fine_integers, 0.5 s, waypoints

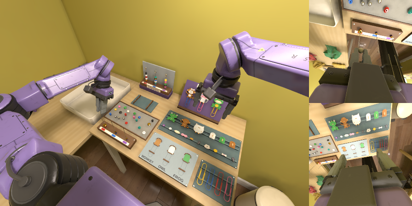R 487 39 287, 0 0 -100, 0 -100 0, 94. L 335 482 151, -42 -2 -91, 3 -100 1, 15. Base. Camera 117 43 654, 57 36 -74, 53 -85 0
48696,3927,28666,-31414,31,-5,9400,33500,48153,15137,30557,378,-6701,1511,0,0,0

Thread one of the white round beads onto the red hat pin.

48760,3857,28640,-31410,36,-9,9400,32839,48934,15005,30603,369,-6797,1039,-10,0,2
